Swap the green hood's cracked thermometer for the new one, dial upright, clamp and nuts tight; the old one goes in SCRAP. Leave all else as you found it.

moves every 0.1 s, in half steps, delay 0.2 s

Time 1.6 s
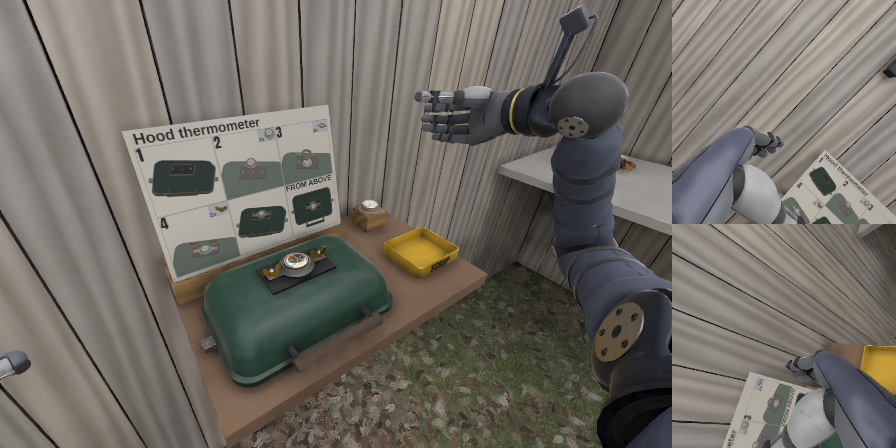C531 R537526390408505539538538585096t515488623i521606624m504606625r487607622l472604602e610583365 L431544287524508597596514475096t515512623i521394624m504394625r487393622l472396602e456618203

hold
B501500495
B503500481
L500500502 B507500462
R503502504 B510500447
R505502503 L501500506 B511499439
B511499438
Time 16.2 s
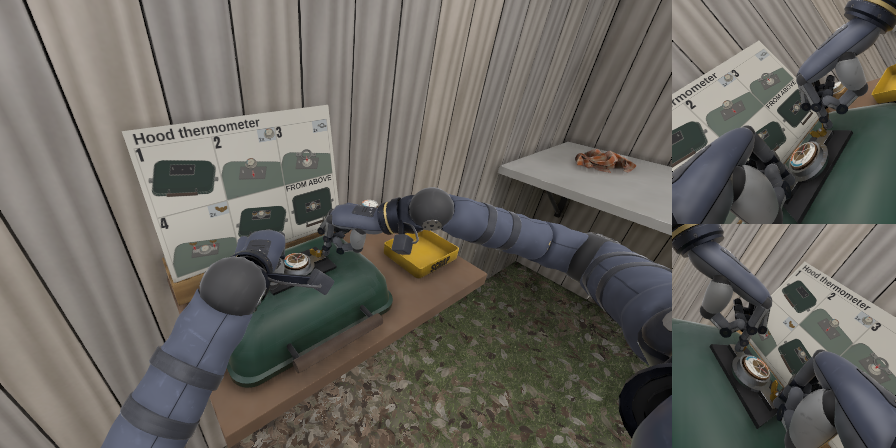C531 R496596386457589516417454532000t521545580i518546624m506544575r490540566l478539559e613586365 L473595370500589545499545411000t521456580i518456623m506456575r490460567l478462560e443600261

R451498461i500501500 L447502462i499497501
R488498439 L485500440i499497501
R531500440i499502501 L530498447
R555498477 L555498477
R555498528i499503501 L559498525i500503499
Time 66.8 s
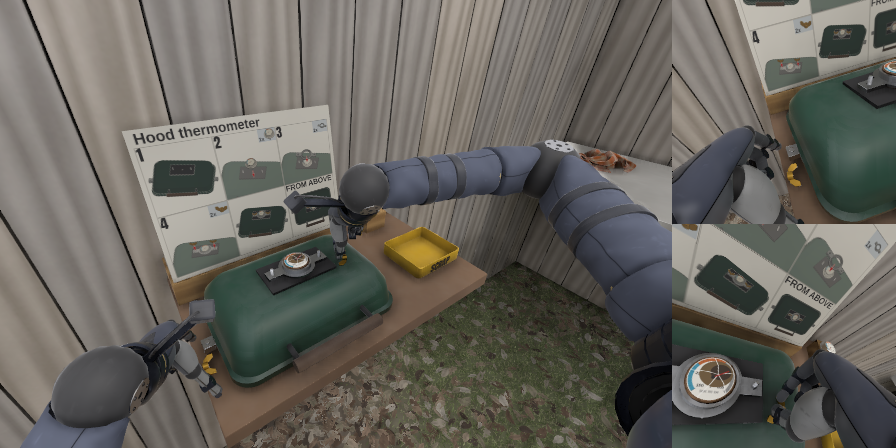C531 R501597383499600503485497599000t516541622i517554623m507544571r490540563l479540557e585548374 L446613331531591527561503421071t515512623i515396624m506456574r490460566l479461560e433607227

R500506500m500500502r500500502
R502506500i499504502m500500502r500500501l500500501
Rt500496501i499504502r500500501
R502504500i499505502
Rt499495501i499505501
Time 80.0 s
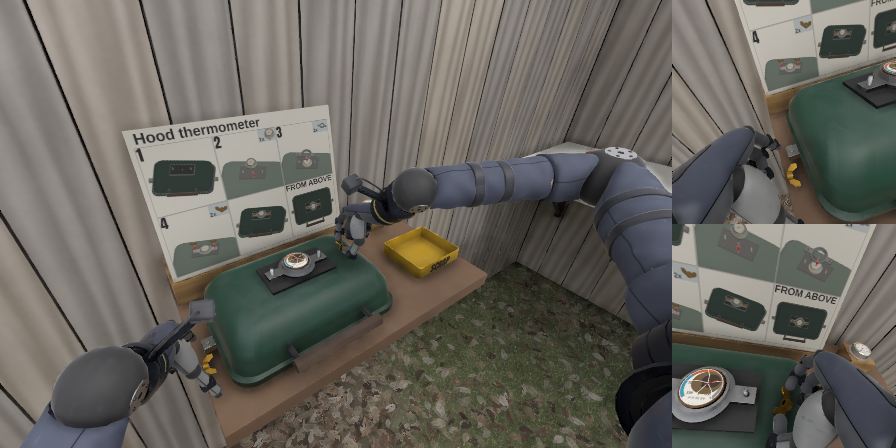C531 R502599388457589487471500596019t516523607i517569608m506544568r490541561l479540555e611551369 L446613331531591527561503421071t515512623i515396624m506456574r490460566l479461560e433607227

R503502504489496532500
R503502506489496534500
R503502506489498534500
R501504506489498532500
R501504506489498532500
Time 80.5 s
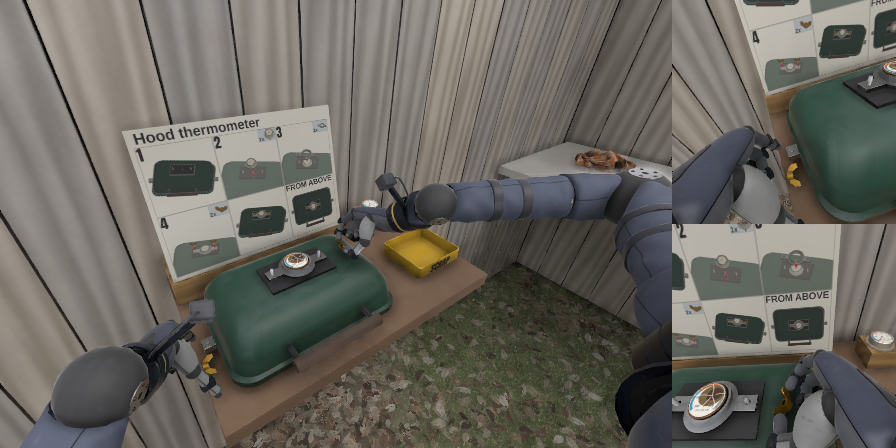C531 R502598389433571478469500595019t516523607i517569608m506544568r490541561l479540555e622557365 L446613331531591527561503421071t515512623i515396624m506456574r490460566l479461560e433607227

R503506506489498534500
R503506504491498532500
R502510502493500521500
R500512500
R500510500498500502500
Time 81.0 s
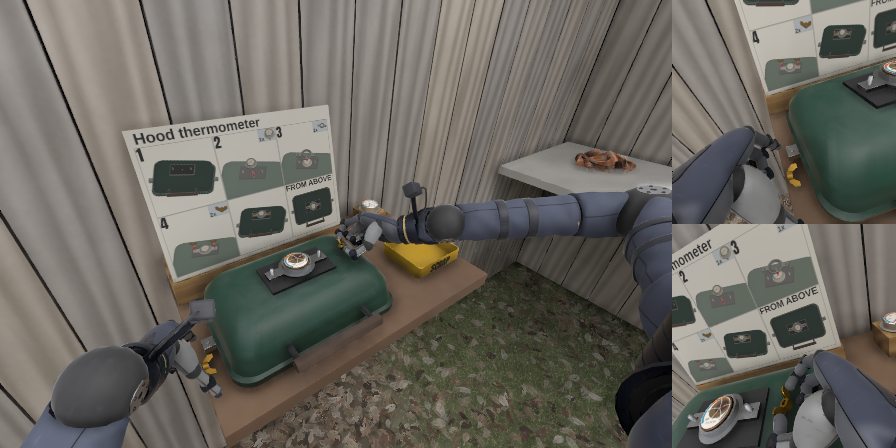C531 R502599390417548471467500594019t516523607i517569608m506544568r490541561l479540555e626563363 L446613331531591527561503421071t515512623i515396624m506456574r490460566l479461560e433607227

R500508500
hold
hold
hold
hold
hold
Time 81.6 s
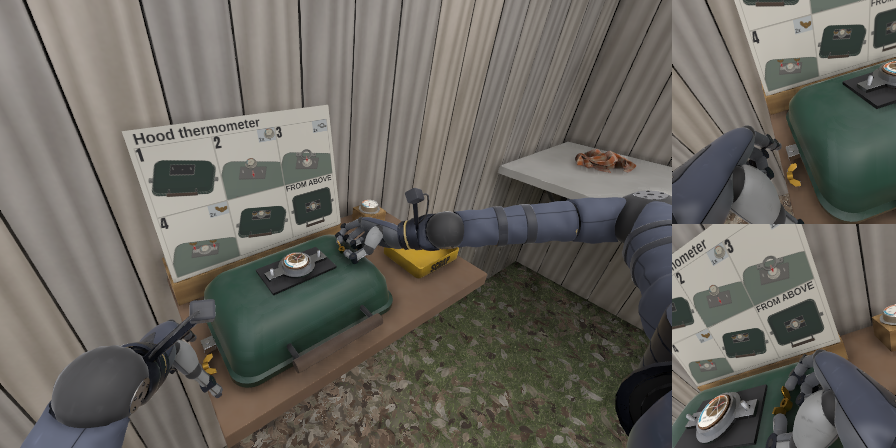C531 R502601390417547471467500594019t516523607i517569608m506544568r490541561l479540555e626564363 L446613331531591527561503421071t515512623i515396624m506456574r490460566l479461560e433607227

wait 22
Rt501501499
hold
hold
hold
hold
hold
hold
hold
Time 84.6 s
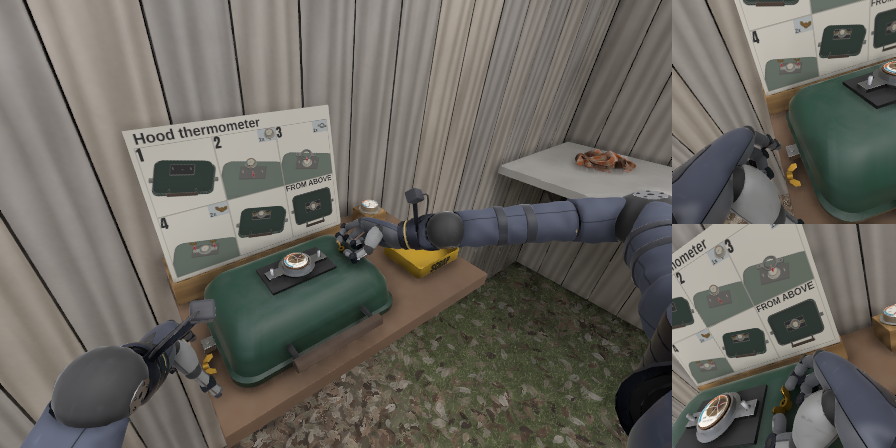C531 R502601390417547471467500594019t517523606i517569608m506544568r490541561l479540555e626564363 L446613331531591527561503421071t515512623i515396624m506456574r490460566l479461560e433607227

R500502500
Rt500501500i500498499
Rt500501500i500499500
Rt500499500i500501500
Rt500497500i500502500
Rt500496500i500504500
Rt499495500i499505500
Rt498494501i498508501m500500503r500500502l500500502
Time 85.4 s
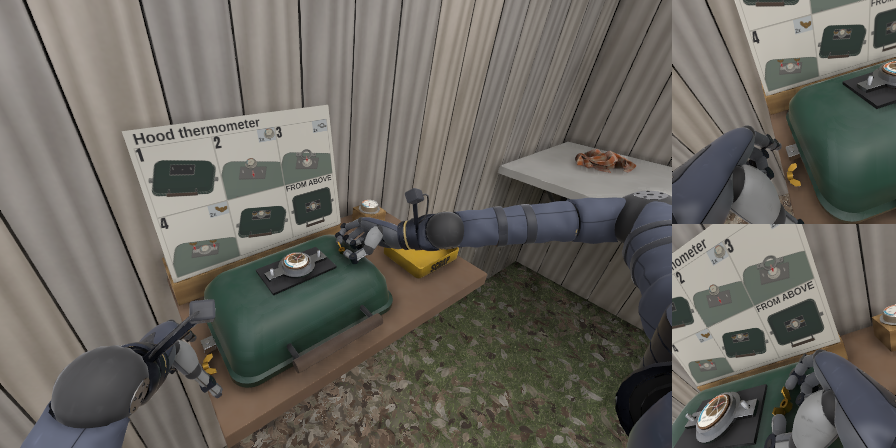C531 R502601390417547471467500594022t518520607i517571608m506544568r490541561l479540555e626564363 L446613331531591527561503421071t515512623i515396624m506456574r490460566l479461560e433607227

Rm500500505r500499503
Ri499504501m500500505r500500506
Rt500499501r500500504l500500502
R498498500m500500502r500500504
R498482500r500500503
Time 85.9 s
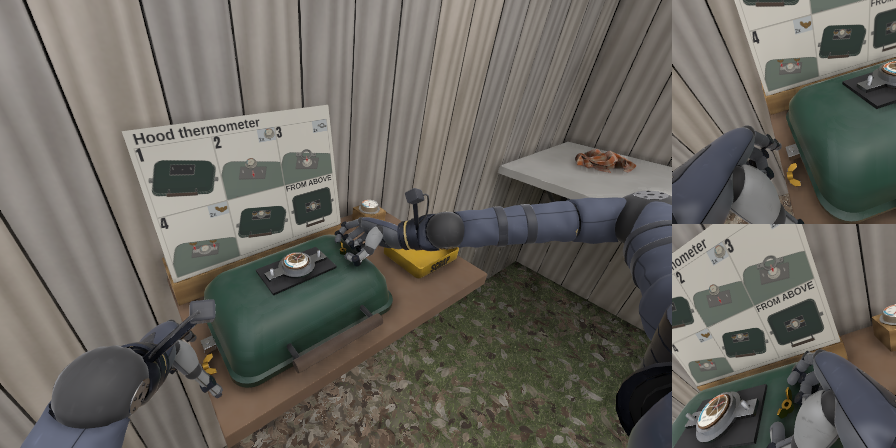C531 R502601390417547471467500594032t516514608i516579609m506544573r490540566l479540557e626564363 L446613331531591527561503421071t515512623i515396624m506456574r490460566l479461560e433607227

R500464500502498500500t499497504i499505506l500499501
R505458503505496493500t499493511i499508511r499500500e504464497 Le500500498
R511460506508494485500t499494510r500500498
R515464508511490478500l500500501
R518470509514486472500
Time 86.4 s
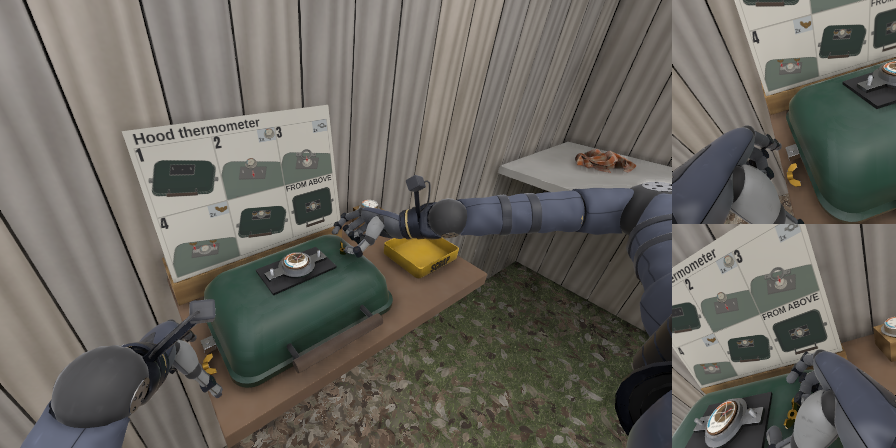C531 R503593391420552471465499594042t515508618i514587619m506544574r490540568l478539559e627558363 L446613331531591527561503421071t515512623i515396624m506456574r490460566l479461560e433606227

R518472509515484467500
R517472507517484467500t500499500
R517472507517484467500
R519472507517484467500
R519474507517486467500
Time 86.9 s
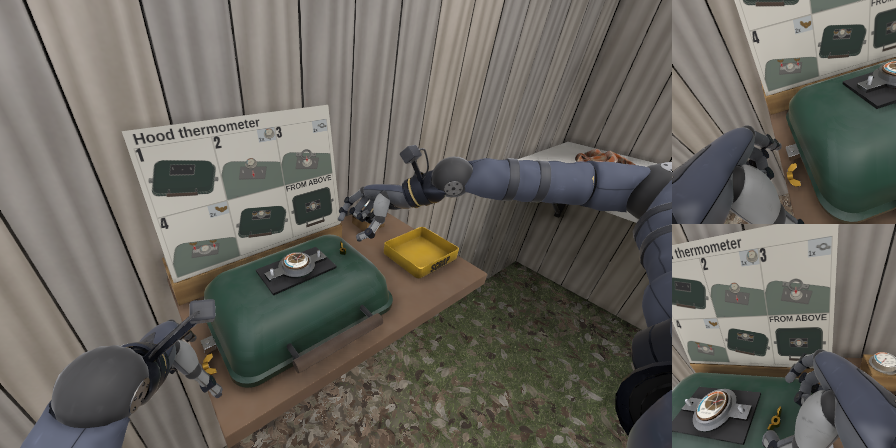C531 R509587393443576470452498588043t515507619i515587620m506544574r490540566l478539560e626551363 L446613331531591527561503421071t515512623i515396624m506456574r490460566l479461560e433606227

R515474508515486469500
R509484507509490480500
hold
R502500500
hold
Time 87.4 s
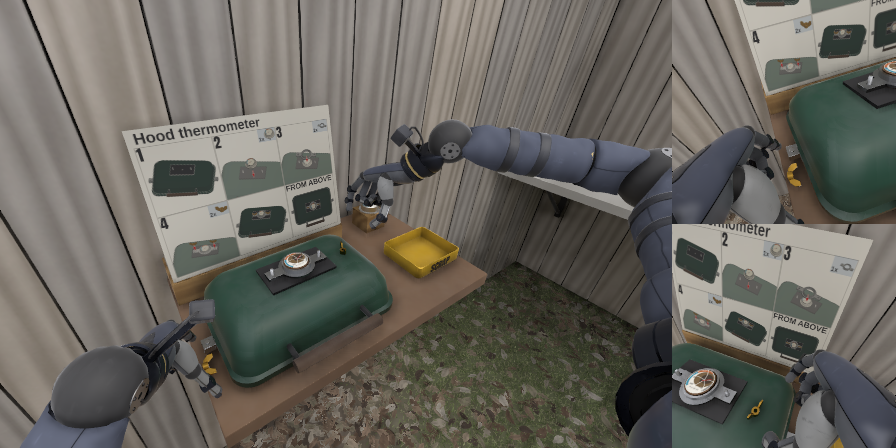C531 R513582395463589474443500582044t515507619i515587620m506544574r490540566l478539560e622547364 L446613331531591527561503421071t515512623i515396624m506456574r490460566l479461560e433606227

hold
hold
hold
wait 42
L496498501503516504500t500492502i499503501
L492494501505530507500t500483501i499512501
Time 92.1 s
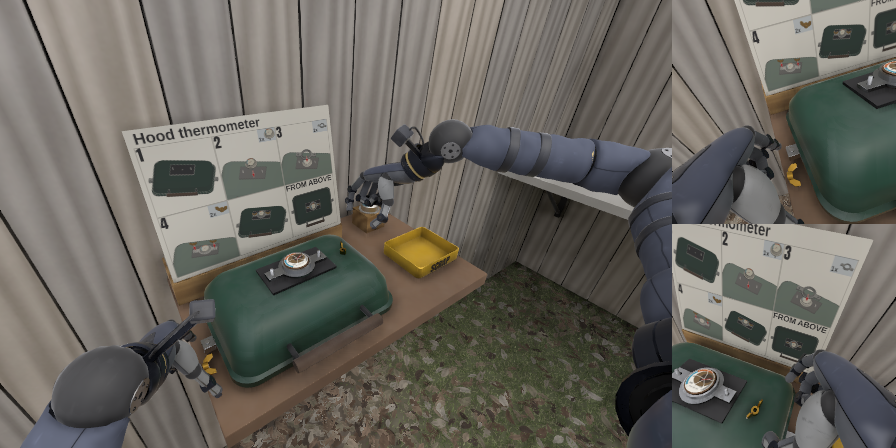C531 R513582395463589474443500582044t515507619i515587620m506544574r490540566l478539560e622547364 L446613331531591527561503421071t515512623i515396624m506456574r490460566l479461560e433606227

L488492502507536509500i500512501
L488492504507538509500t500488500i500511500
L490492504507538509500t500488500i500510500
L490494504507536509500t500485500i500511500
L490494502507536509500t500487500i500511500
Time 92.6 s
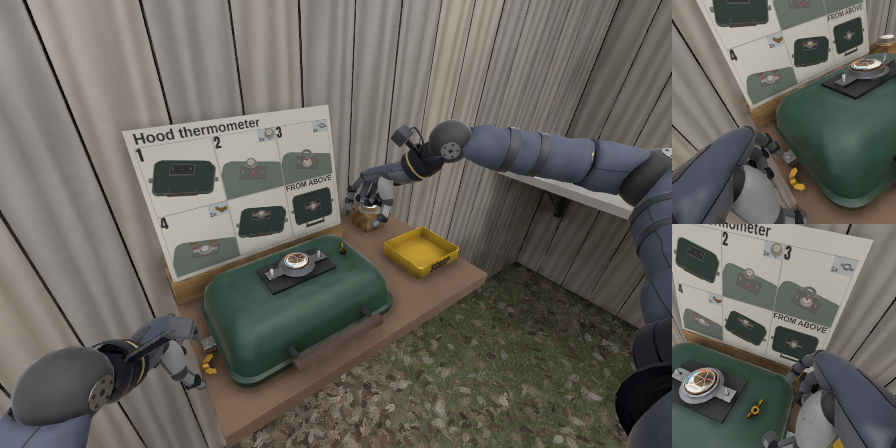C531 R513582395463589474443500582044t515507619i515587620m506544574r490540566l478539560e622547364 L444612332531592522532512406044t515493624i515412626m506456574r490460566l479461560e430603225

L490494502507538509500t500491500i500511500
L490496504507538509500t500499500i500505500
L493498505507536509500t500499500i500505500
L495498505507536509500i500504500
L496500503507538509500t501494499i501509499m500500498r500500498l500500498
